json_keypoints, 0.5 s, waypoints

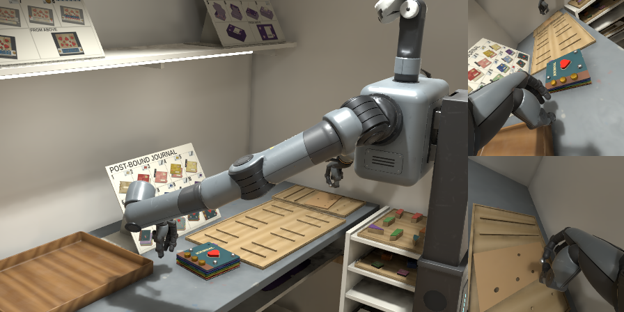R 453 -579 70, 3 -3 -100, 66 -75 4, 1, tips 17 32 107, 25 55 109, 6 44 68, -13 41 60. L 605 310 89, -1 0 -100, -18 98 0, 29, tips 17 -24 124, 26 -70 125, 6 -70 124, -13 -40 67. Base. Camera -353 1505 806, 50 -82 -27, -85 -53 3
{"right": {"points": [449.3, -575.9, 190.0, 446.4, -571.1, 69.7, 460.2, -586.7, 70.6], "thumb": [16.6, 31.7, 107.4], "index": [24.6, 54.7, 108.8], "middle": [5.6, 43.6, 67.7], "ring": [-13.3, 41.2, 60.1]}, "left": {"points": [605.7, 309.8, 208.7, 600.4, 334.2, 88.7, 609.4, 285.6, 88.6], "thumb": [16.5, -23.9, 123.6], "index": [25.6, -69.7, 124.8], "middle": [5.6, -70.0, 124.5], "ring": [-13.1, -40.3, 66.9]}, "base": [0.0, 0.0, 0.000]}

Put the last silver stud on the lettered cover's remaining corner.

{"right": {"points": [473.0, -457.5, 192.6, 469.5, -453.3, 72.4, 485.5, -465.3, 73.1], "thumb": [17.2, 34.4, 106.3], "index": [24.7, 52.8, 107.3], "middle": [5.6, 43.6, 68.5], "ring": [-13.3, 41.2, 61.2]}, "left": {"points": [605.8, 309.7, 208.6, 600.6, 334.3, 88.6, 609.6, 285.6, 88.5], "thumb": [16.6, -24.0, 123.7], "index": [26.1, -70.3, 124.8], "middle": [5.6, -70.3, 125.1], "ring": [-13.3, -40.0, 66.3]}, "base": [0.1, 0.0, 0.000]}
